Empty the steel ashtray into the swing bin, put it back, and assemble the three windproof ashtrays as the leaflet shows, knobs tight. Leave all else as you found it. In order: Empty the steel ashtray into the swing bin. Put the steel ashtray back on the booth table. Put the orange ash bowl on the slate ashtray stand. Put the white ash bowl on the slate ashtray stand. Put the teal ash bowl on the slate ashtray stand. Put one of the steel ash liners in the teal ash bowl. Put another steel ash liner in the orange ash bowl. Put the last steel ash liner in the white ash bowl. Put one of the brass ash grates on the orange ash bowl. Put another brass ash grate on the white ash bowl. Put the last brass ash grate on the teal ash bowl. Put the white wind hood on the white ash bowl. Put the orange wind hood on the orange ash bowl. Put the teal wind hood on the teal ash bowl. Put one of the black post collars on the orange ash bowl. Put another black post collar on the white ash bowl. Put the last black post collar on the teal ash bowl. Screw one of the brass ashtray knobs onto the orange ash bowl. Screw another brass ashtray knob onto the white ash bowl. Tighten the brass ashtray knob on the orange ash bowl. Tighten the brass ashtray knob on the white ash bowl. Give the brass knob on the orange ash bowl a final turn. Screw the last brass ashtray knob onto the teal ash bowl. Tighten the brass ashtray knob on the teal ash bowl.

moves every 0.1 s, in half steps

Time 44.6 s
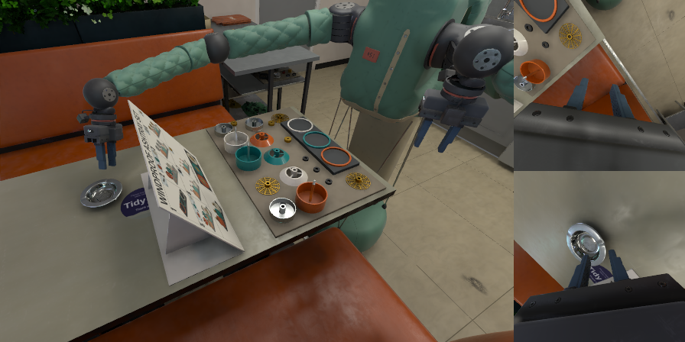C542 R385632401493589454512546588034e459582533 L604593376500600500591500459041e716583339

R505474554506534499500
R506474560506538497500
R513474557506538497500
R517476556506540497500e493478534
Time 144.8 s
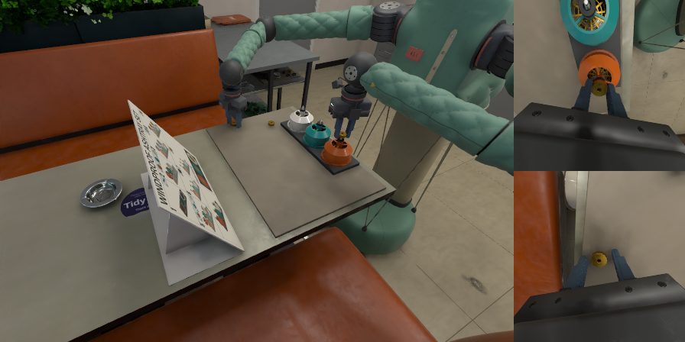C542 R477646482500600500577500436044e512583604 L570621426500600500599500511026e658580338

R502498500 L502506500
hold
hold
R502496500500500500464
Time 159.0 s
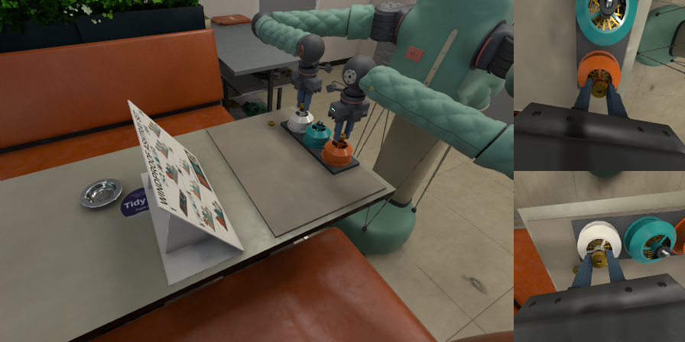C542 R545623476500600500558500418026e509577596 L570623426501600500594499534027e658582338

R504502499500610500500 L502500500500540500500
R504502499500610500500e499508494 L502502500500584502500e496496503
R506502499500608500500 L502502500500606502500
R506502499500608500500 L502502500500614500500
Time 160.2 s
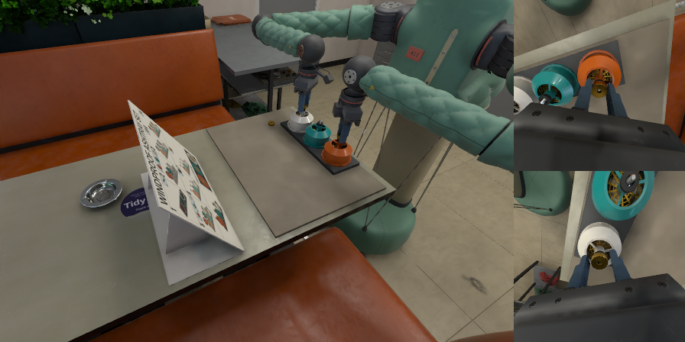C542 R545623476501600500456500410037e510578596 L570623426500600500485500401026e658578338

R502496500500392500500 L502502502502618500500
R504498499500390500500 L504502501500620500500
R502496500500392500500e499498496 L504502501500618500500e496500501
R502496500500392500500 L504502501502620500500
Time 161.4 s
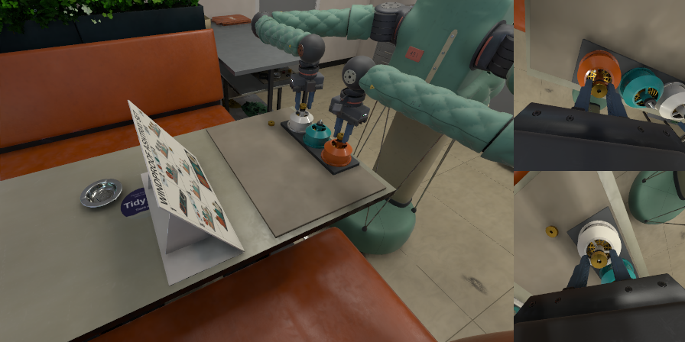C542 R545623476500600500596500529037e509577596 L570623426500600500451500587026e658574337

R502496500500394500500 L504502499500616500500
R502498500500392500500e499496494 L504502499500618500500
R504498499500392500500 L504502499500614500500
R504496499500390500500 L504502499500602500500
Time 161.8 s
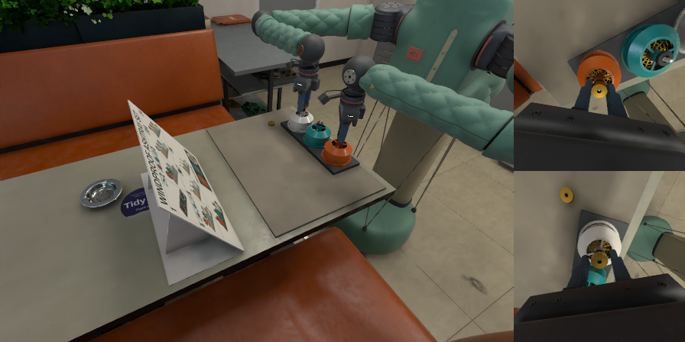C542 R545622476500600500548500588037e509575596 L570623427500600500530500596026e658573337

R504498499500392500500 L504502499500578500511
R502498500500392500500e499498494 L504502499500546500500
R502498500500396500481 L504500497500518500512
R502496500500408500500 L504482497
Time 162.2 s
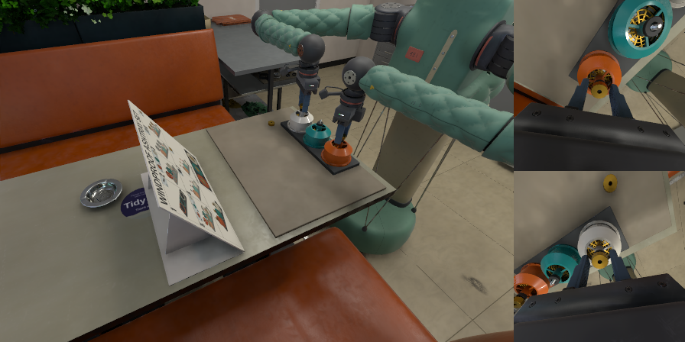C542 R545623476500600500475500597031e509575596 L570623426500600500562500579038e659574337

R504496501500428500500 L504466499
R504496501500460500500 L502472502
hold
R502496500500498500500
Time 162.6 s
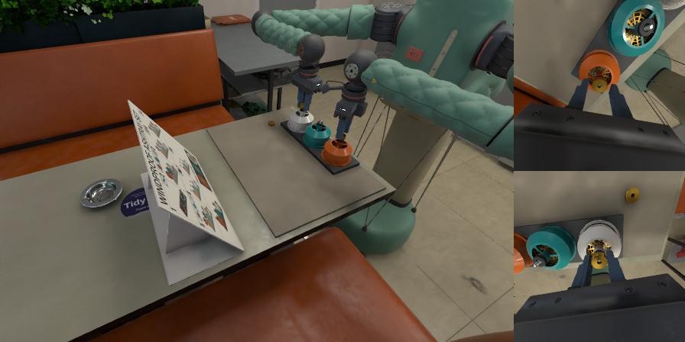C542 R545623476500600500444500583027e509575596 L570619426500600500562500579038e658571337

L504498499
hold
R504496499
hold
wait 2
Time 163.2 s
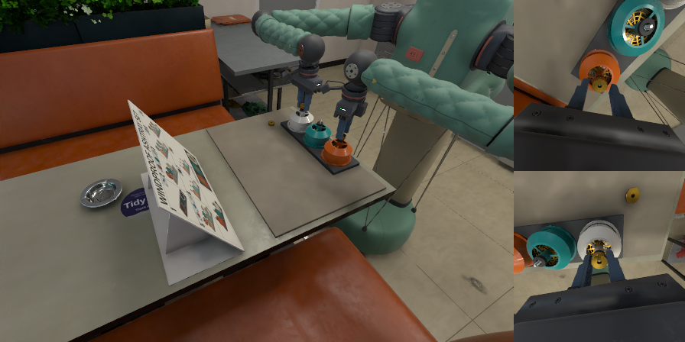C542 R545623476500600500444500583027e509575596 L570619426500600500562500579038e658571337

R504498499500526500500 L504490499499490496503e490490504
R504500499500554500500 L504484499497480494505e487484504
R502500500500580500500e499504494 L502480502495472493500e479488510
R502502500500598500500 L503480504494466491503e477492508
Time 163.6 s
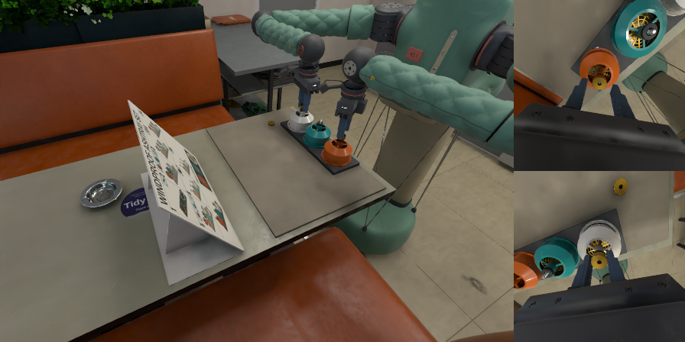C542 R545623476500600500475500597027e509575596 L570617426504600498552500586043e656568338

R504502499502606502500e497504494 L503482506496462490500
R504500499502606502500 L503484508496462488503
R504502499502608500500 L500484510496462488500
R502502500500610500500 L498490514496462488503
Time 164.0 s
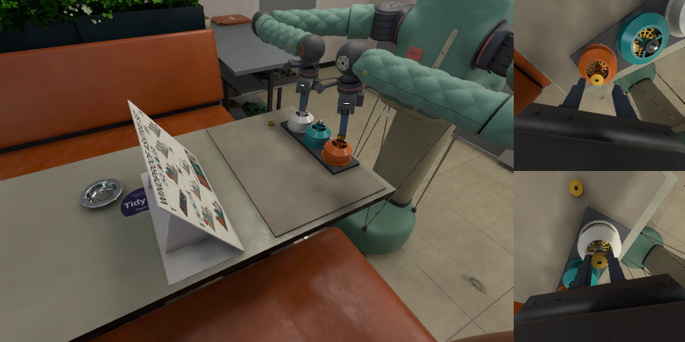C542 R545623476500600500539500592027e509576596 L570614428511599497530499595049e651565340

R504502499500608500500e499506494 L499492516498464488500
R504502499502606500500 L499494516498464488500
R504500499502606500500 L499498516500462488500
R504502499502610500500 L499498518500462488505
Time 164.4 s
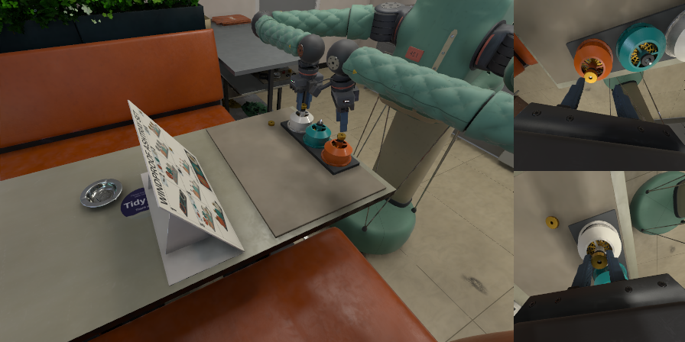C542 R545623476500600500596500529027e509577596 L569613432521598500500500600052e647565343

R504502499500608500500e501506492 L499500518502464489500
R504502497500608500500 L499500520502462489503
R504502497500608500500 L499500518502462489500
R504502499500610500500 L497500519504462489503
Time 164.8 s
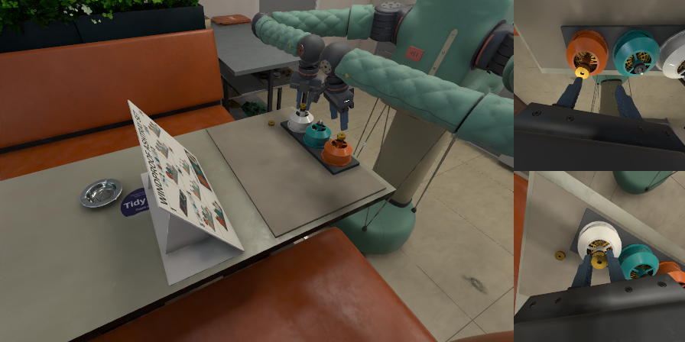C542 R545623476500600500589500455027e509577596 L569614436528596508473500596060e644567344

R502502500500610500500e499504496 L497500519504462489500e493510507
R502502500500606500500 L497502521504462489503e491512506
R502502500500608500500 L497502521506462489500e494512503
R504502499500608502500 L495502521507464491503
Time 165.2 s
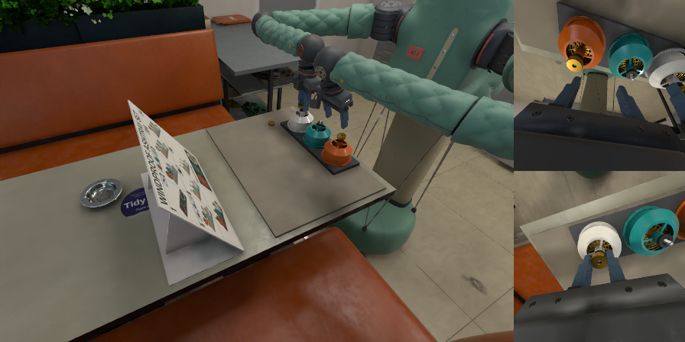C542 R545623476500600500532500405027e509577596 L567614440532593519448500586066e643568345

R504502499502610500500 L495504519509464490500
R504502499500610500500 L493498519509462492503
R504502499500606500500e501506494 L497502519509462492500
R504502499500604500500 L495502521509462492500
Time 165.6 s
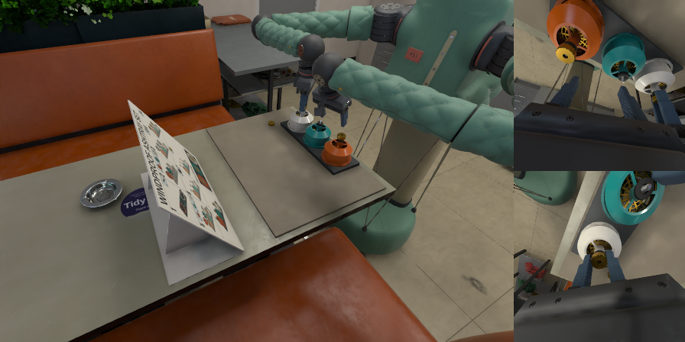C542 R545623476500600500456500410027e509579596 L566615444531589533427500569072e645571344

R502502500500592500500 L493502521509462492500
R502500500500568500511 L493504521509462494500
R502500500502516500500 L493500519512462496500
R504498499500462500500 L493500517512464496500e517520493
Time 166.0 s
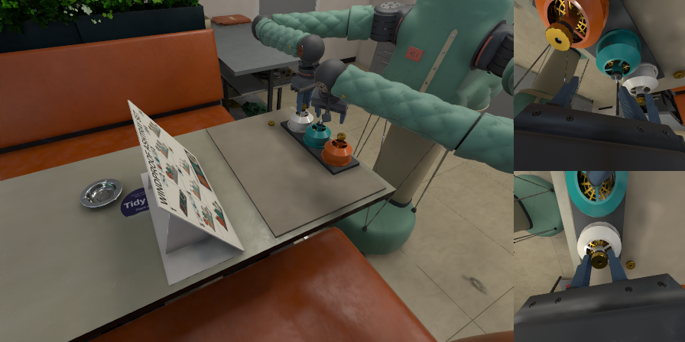C542 R545623476501600500422501438038e510580596 L564616448524585546411500547072e648575342

R504494499500422500500 L491502520512462496500e517516493
R502492500500402500500 L491502520512462496500
R502494500500396500500e497494496 L493502519512464498500
R504496499500392500500 L491502518512462498500
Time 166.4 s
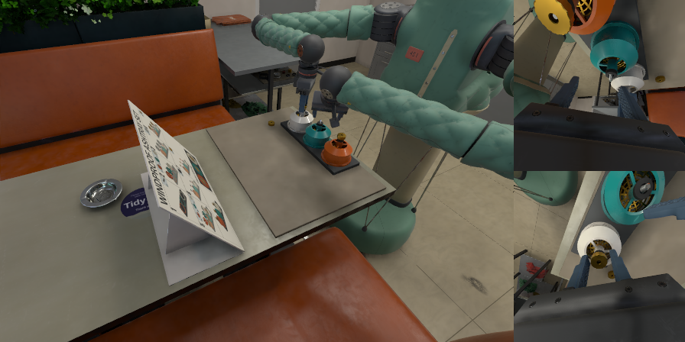C542 R545623476501600500465501407038e509579596 L562617452515581557403500525072e652578341

R504496499500390500500 L491500518512462500500
R504498499500392500500 L489502518512462500500
R502498500500390500500e499498496 L489502518512462500500e521516492
R502496500500392500500 L489502518512462502500e523512492
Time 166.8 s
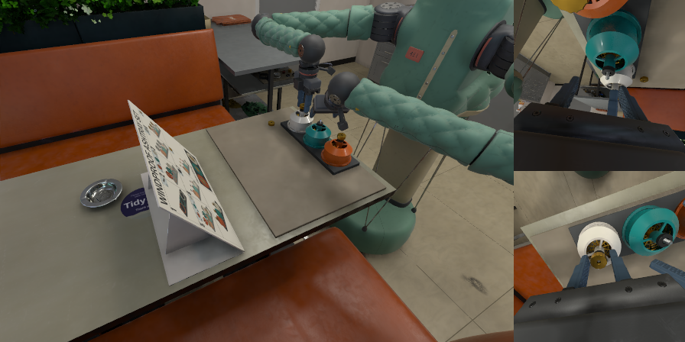C542 R545623476500600500549500413038e509578596 L559618456497575566400501494072e657581339

R502496500500392500500 L490500516512462502500e523510492
R504498499500394500500 L490502516511464502500
R502498500500392500500 L488500514511462504500
R502496500500392500500e499502494 L488502514511462506500
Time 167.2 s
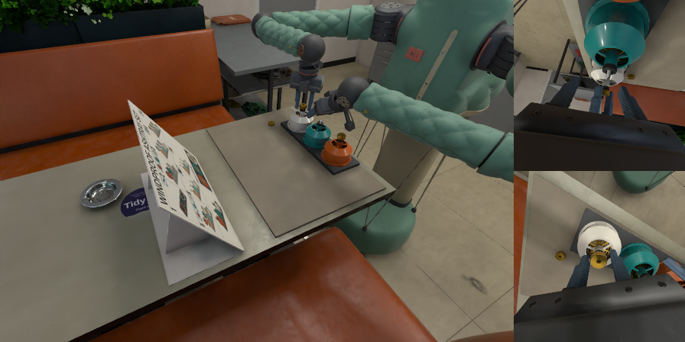C542 R545623476500600500596500471038e509577596 L556619460477570568405501468072e661582337

R502496500500390500500 L488502514511462506500
R504496499500392500500e498496498 L488500514511462506500
R504498499500392500500 L490502512509462507500
R502498500500392500500 L488502512509462507500
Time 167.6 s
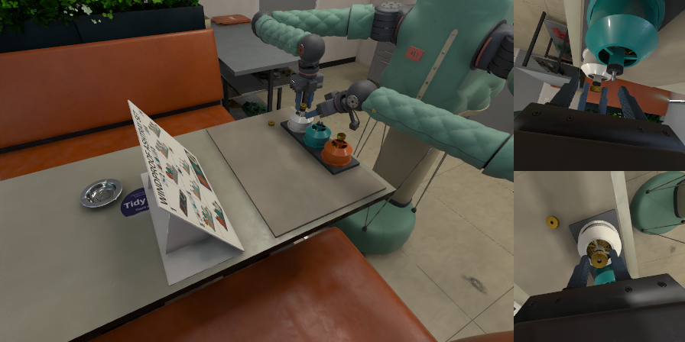C542 R545622476500600500588500547038e509576596 L553619462456563564418500443072e664582336

R502498500500392500500 L487506518509464507500
R502498500500390500500e499496492 L482508527507466507500
R504498499500394500500 L478514540505480505500
R502496502500394500500 L478522548503492504500e452546528
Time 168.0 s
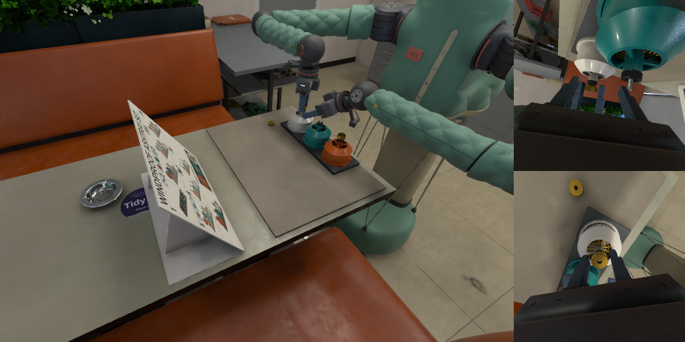C542 R545623476500600500531500595038e509576596 L549622468441558556432501427072e660591339

R502496502500392500500 L479528544
R502496500500396500481 L487526531
R506498499500410500500 L494524515
R506496497500430500500 L501518504
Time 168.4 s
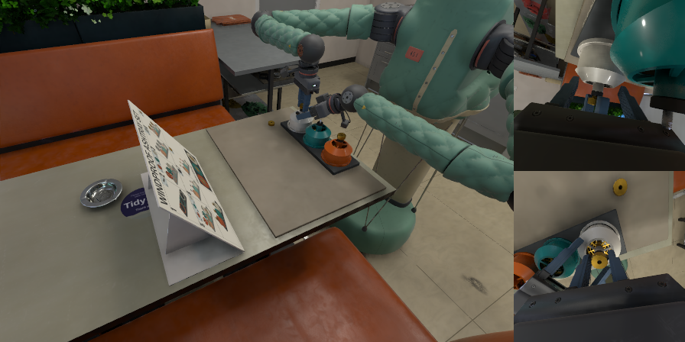C542 R545623476500600500460500592027e509576596 L546628475440557556432500426072e654598343

R504496499500458500500
hold
L502506502
hold
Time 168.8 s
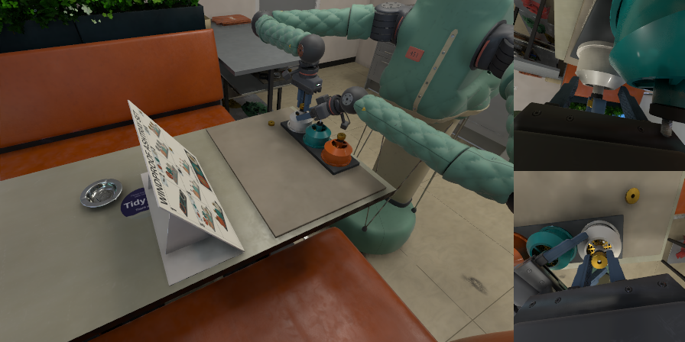C542 R545623476500600500444500583027e509576596 L546628475439557556432500426073e654599343

R504496499500500500500
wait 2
R504498499500526500500e499500494 L502512502
R504500499500556500500 L502516502
R504502499500584500500
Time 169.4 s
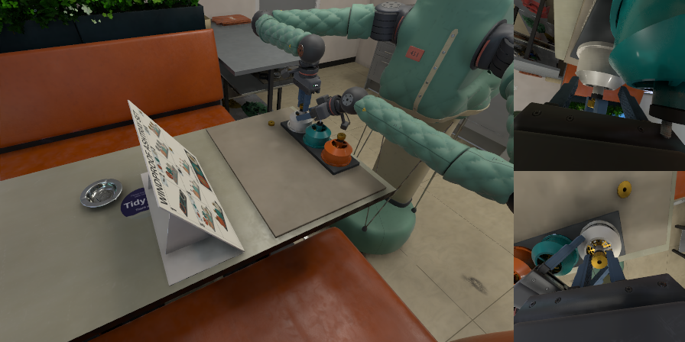C542 R545623476500600500466500594027e509575596 L546628475439556556432500426073e655599343

R504502499500598500500e499504494
R504502499500606500500
R504502499500612500500
R504502499500610500500
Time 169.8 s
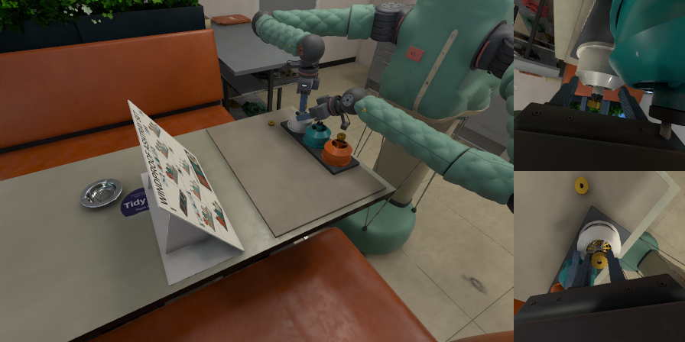C542 R545623476500600500539500592027e509576596 L546628475439556556432500426073e655600343

R504502499500610500500
R504502499500610500500e500504490
R504502499500612500500
R504502497500610500500
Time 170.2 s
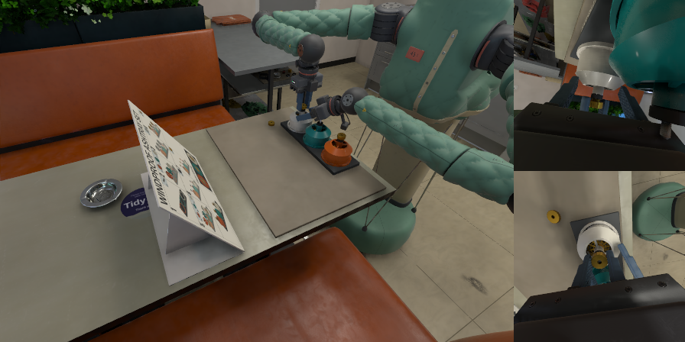C542 R545623476500600500592500539027e509577596 L546628475439556556432500426073e655600343

R504502497502612500500
R504502497502610500500e498504490
R504502497500612500500
R504502497500610500500
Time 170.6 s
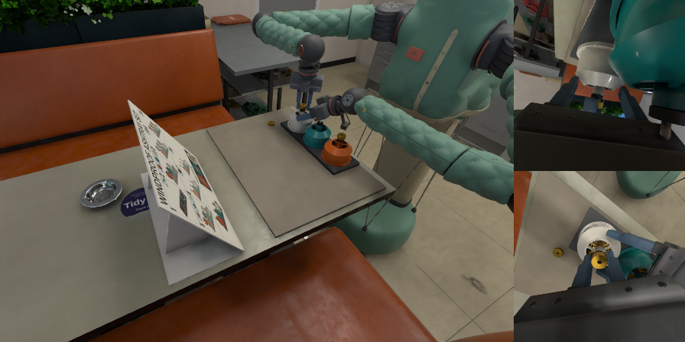C542 R545623476500600500593500463027e509577596 L546628475439556556432500426073e655600343

R504502497500610500500
R502502498500610502500e499508494
R502502498500610502500
R502502498500610502500
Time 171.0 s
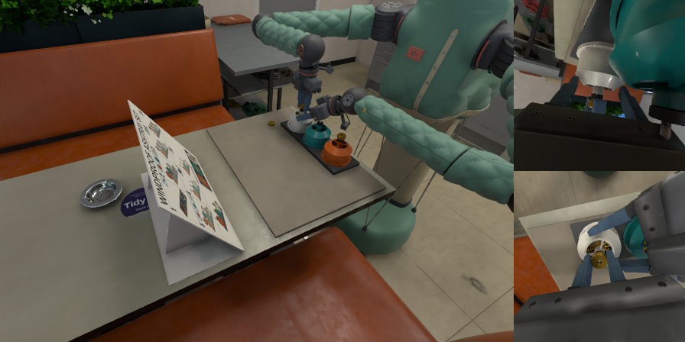C542 R545623476500600500542500409027e509578596 L546628475439556556432500426073e655600343

R502502500500610500500e500504498
R502502500500612500500
R502502500500612502500
R502502500500610502500
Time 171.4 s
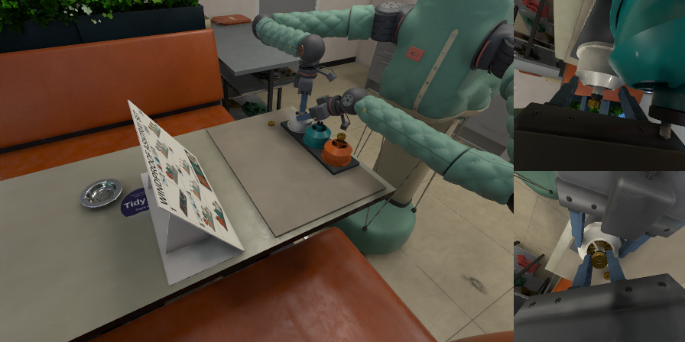C542 R545623476500600500467500406027e510579596 L546628475439556556432500426074e655600343

R502502500500608500500e501508492
R502502500500594500500
R502502500500570500510
R502500500500520500500
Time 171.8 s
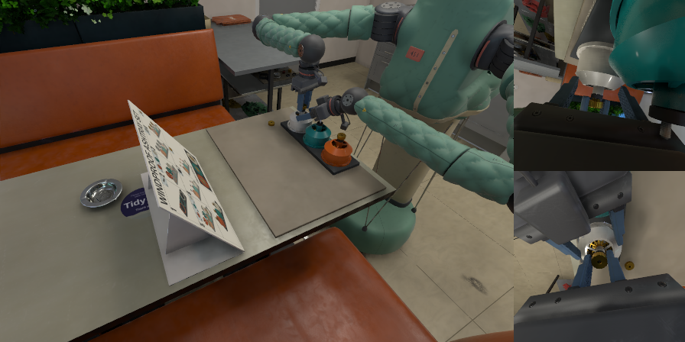C542 R545623476500600500421500439036e510580596 L546628475439556556432500426074e655600343

R502498500500466500500
R502494500500424500500e499492492
R504494499500402500500
R502496500500394500500
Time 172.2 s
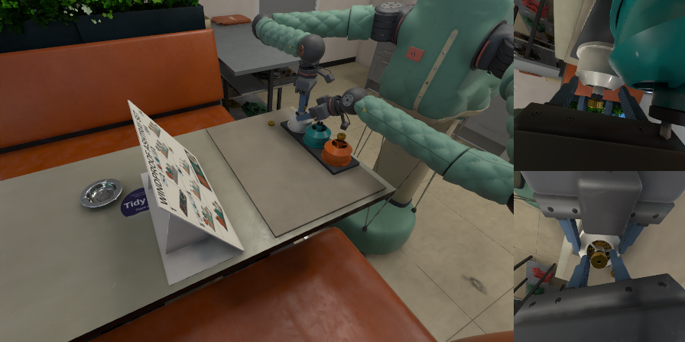C542 R545623476500600500456500410037e509579596 L546628475439556556432500426074e655600343

R502498502500392500500
R502498500500390500500
R502496500500392500500e499496494
R502496500500392500500
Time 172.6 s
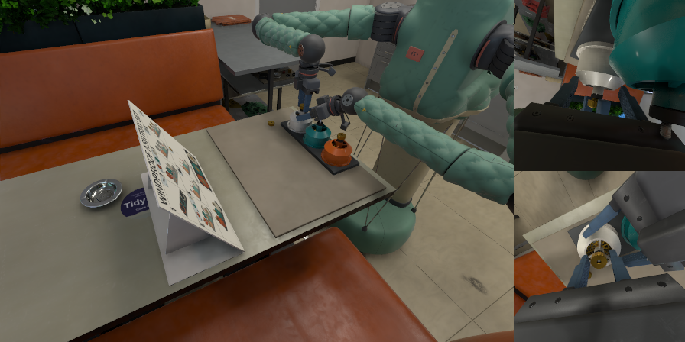C542 R545623476500600500540500408037e509579596 L546628475439556556432500426074e655600343

R502496500500392500500
R504500499500390500500e499498492
R502498500500392500500
R502498500500390500500
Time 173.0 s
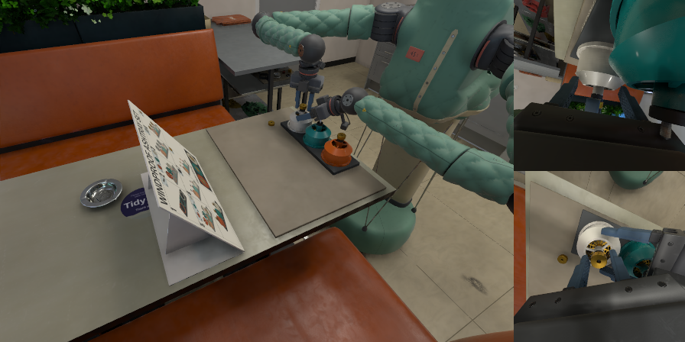C542 R545623476500600500593500463037e509577596 L546628475439556556432500426074e655600343

R502498500500392500500
R502498500500392500500e499498494
R502496500500392500500
R502496500500390500500
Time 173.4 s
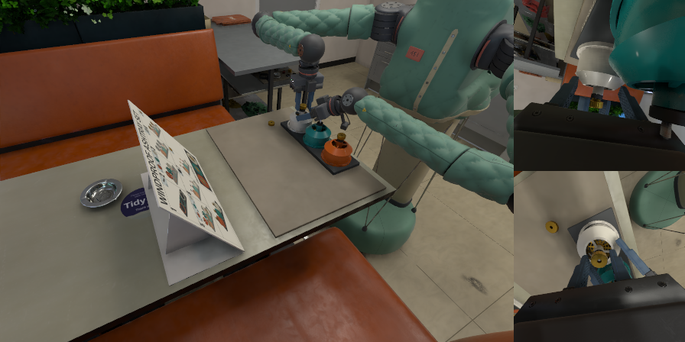C542 R545622476500600500593500538037e509577596 L546628475439556556432500426074e655600343

R504498499500392500500
R502498500500392500500e499500494
R502498500500394500500
R502498500500392500500
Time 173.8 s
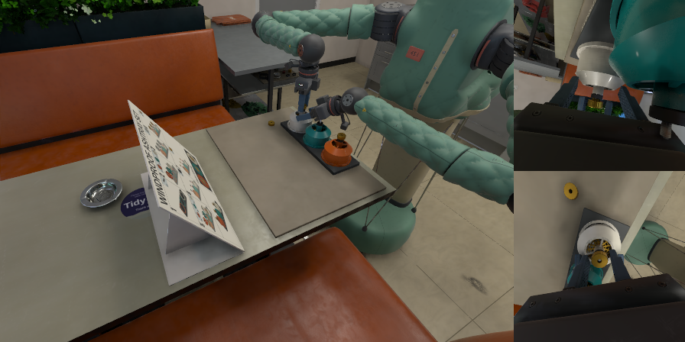C542 R545623476500600500540500592037e509577596 L546628475439556556432500426074e655600343

R504498499500390500500e499500492
R502498500500392500500
R502498500500396500481
R502498502500408500500e499500496
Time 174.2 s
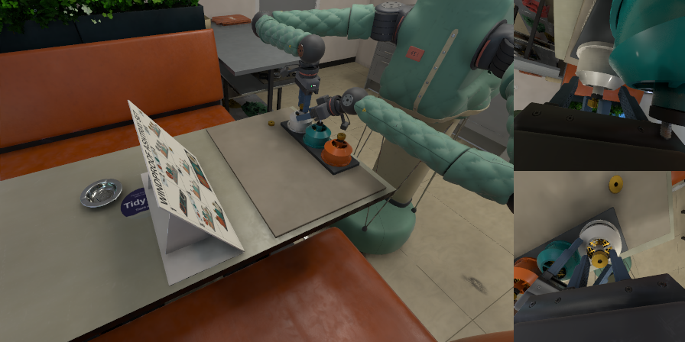C542 R545623476500600500467500594035e509576596 L546628475439556556432500426074e655600344

R502496500500428500500
R502496500500458500500
hold
hold
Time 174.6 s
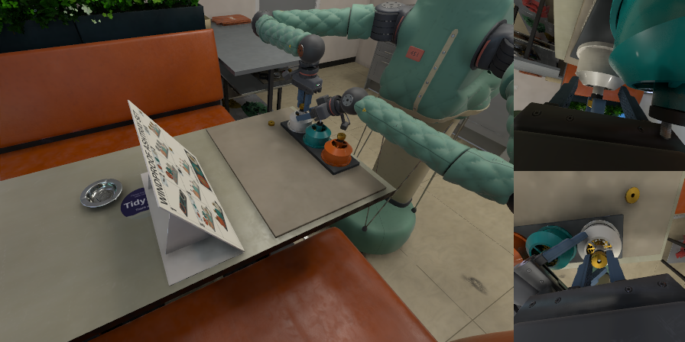C542 R545623476500600501444500583026e509576596 L546628475439556556432500426074e655600343

hold
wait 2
R504498497500526500500
R504500497500554500500
R504500499500580500500e499504496
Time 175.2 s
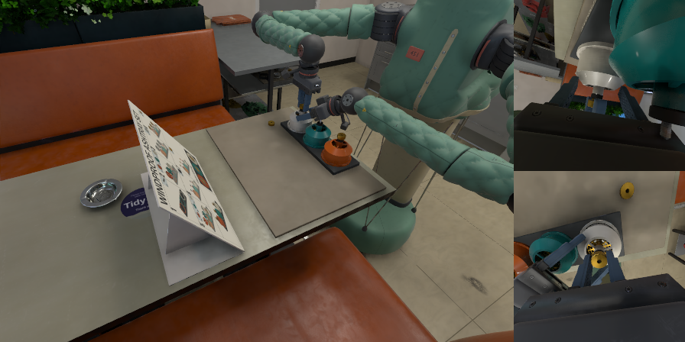C542 R545623476500600501460500591026e509576596 L546628475439556556432500426074e655600343

R504502499500598500500
R504502499500608502500
R502502500500608502500e499506494
R502502500500608500500
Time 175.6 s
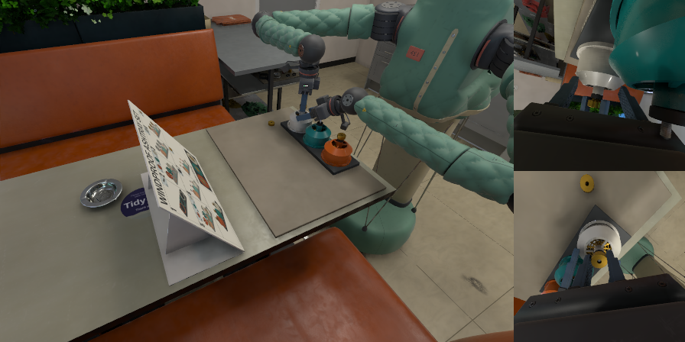C542 R545623476500600500521500598026e509577596 L546628475439556556432500426074e655600343

R504502499500610500500
R504502499500610500500e499508496
R504502499500610500500
R504502499500608500500
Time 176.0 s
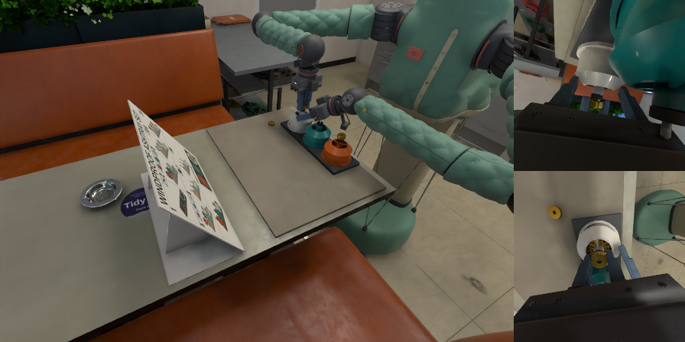C542 R545623476500600500583500556026e509577596 L546628475439556556432500426074e655600343

R504502499500610500500e499510496
R504502499500610500500
R504502499502608500500
R504502499500608500500e499506494
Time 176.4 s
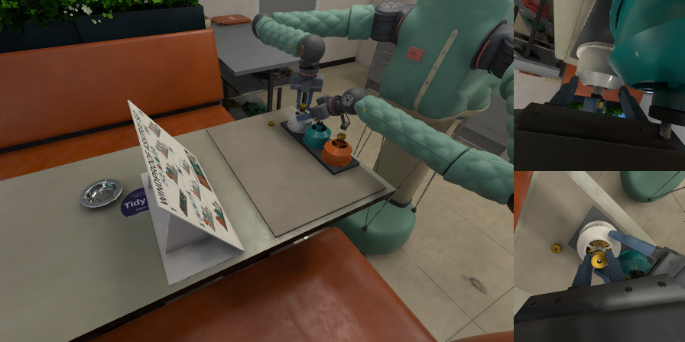C542 R545623476500600500598500481026e509578596 L546628475439556556432500426074e655600343

R504502499500608500500
R504502499500610500500
R504502499500610500500
R504502499500612500500e499506496
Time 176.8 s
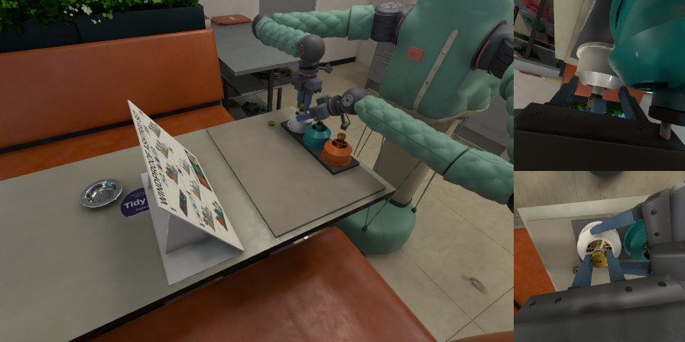C542 R545623476500600500550500413026e509579596 L546628475439556556432500427074e655600343

R504502499500610500500
R504502499500610500500
R504502499500610500500
R504502499500610500500e501506492
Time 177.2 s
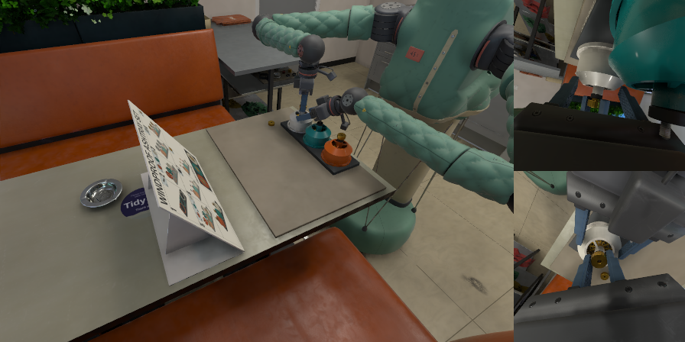C542 R545623476500600500476500403026e510580596 L546628475439556556432500427074e655599343

R504502499500608500500
R504502499500594500500
R504502499500574500500
R502502500500546500500
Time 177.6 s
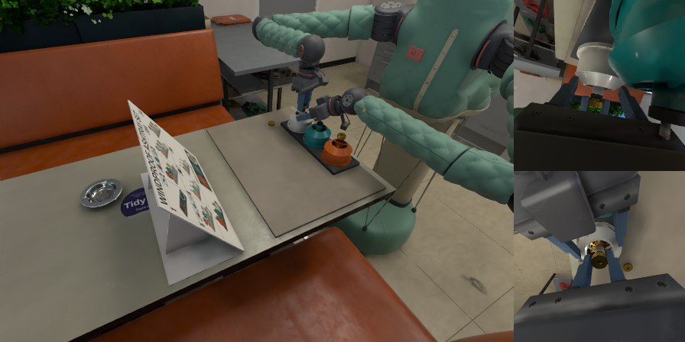C542 R545623476500600500423500437027e510581596 L546628475439556556432500427074e655599343

hold
hold
hold
R502500500502502500510
hold
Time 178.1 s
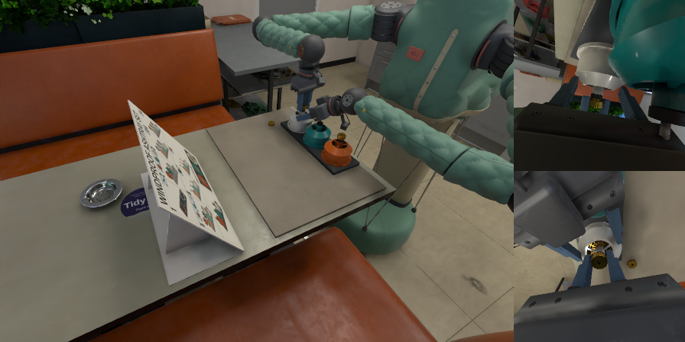C542 R545623476500600500418500443027e510581596 L546628475439556556432500427074e655599343

R502500500500502500500
hold
R502498502500486500500 L500508502497500496512
R502496502500460500500e499492494 L500498502
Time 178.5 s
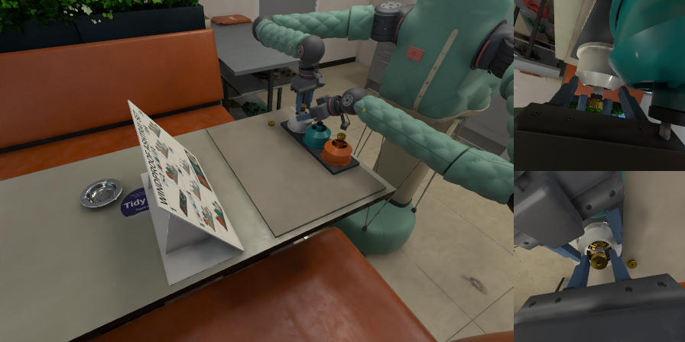C542 R545623476500600500419500441037e510581596 L546628475439556556432500427074e654599343

R502494500500432500500 L502486498498498498500
R504490499500408500500 L507468493500496500500
R506490499500394500500 L515458477500492500500
R506492499500388500500 L519454458500490500500
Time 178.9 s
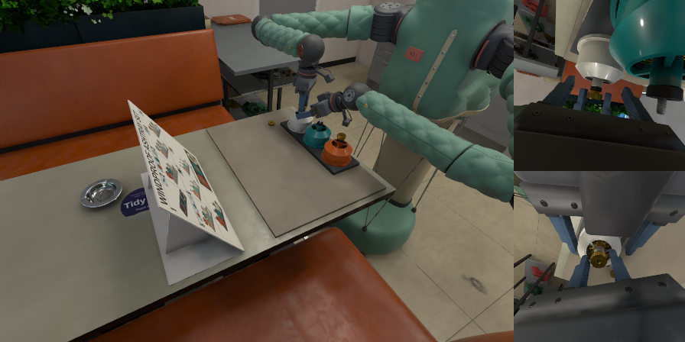C542 R545622476500600500467500405037e509579596 L547624473438557554434500425086e655597342

R504494499500390500500e499496496 L524456437500488500486e550466473
R502494500500388500500 L529460418500486500500e573464466
R502492500500388500500 L535468405500484500500e589470465
R502494500500388500500 L545480403500482500500e602480467
